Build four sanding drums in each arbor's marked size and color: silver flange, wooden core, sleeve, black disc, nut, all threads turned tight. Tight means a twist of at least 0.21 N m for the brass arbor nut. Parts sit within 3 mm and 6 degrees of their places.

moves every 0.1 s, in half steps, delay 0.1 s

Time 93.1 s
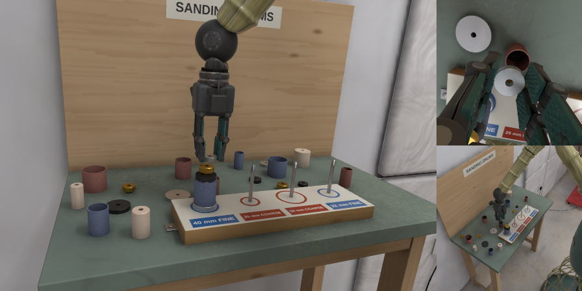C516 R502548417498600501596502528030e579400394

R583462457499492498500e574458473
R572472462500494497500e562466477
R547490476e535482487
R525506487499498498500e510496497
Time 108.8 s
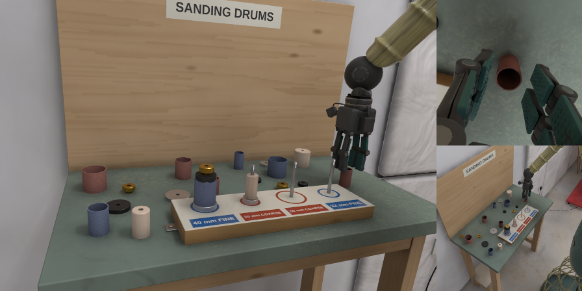C516 R589565451500600500594500533043e648416402

R499522498
hold
hold
R499498498
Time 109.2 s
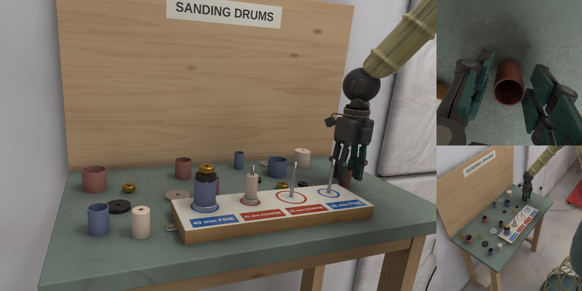C516 R589570451500600500594500533043e646417404

hold
R499498498500500500480
hold
hold
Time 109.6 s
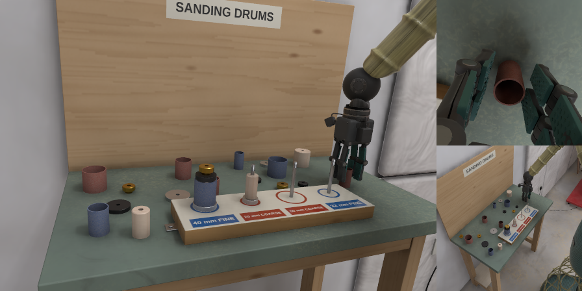C516 R589569451500600500594500533037e646417404

R500500500
R500498500
R499484498500500500495
R491470494e512486486
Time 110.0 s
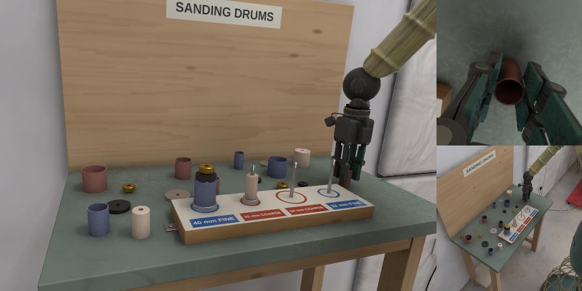C516 R589568451499600500594500533026e647416403

R467458479
R441454464
R424458454e453462487
R416464450e450468489
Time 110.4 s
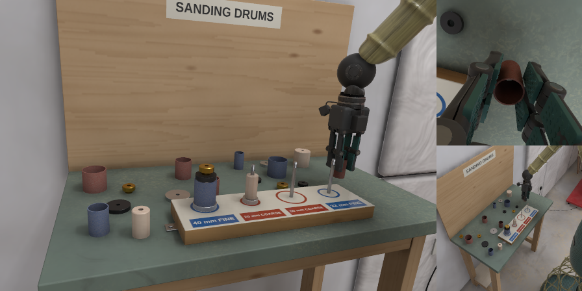C516 R581560446500600501594500533026e644411400

R414466447e444470491
R416470450e444470491
R415472448e441472491
R415470448e443474490
